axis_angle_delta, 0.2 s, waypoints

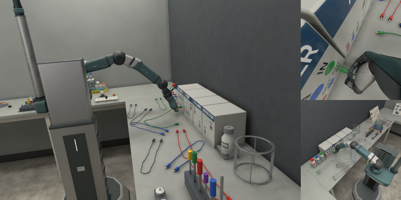R 88 -721 35, 58 -45 -68, -76 0 -65, 0, tips 18 38 106, 19 51 108, 7 44 69. Base. Camera -1367 -331 588, 95 -12 -30, -15 -98 -8

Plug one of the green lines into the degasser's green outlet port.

position: -0.1 -0.3 0.3; rotation: 0.08 0.91 -0.41 0.1; gripper: 0.0; thumb: 0.2 1.6 -1.0; index: 0.3 -1.5 -1.1; middle: 0.0 0.0 -0.3
base: 0.0 0.0 0.0
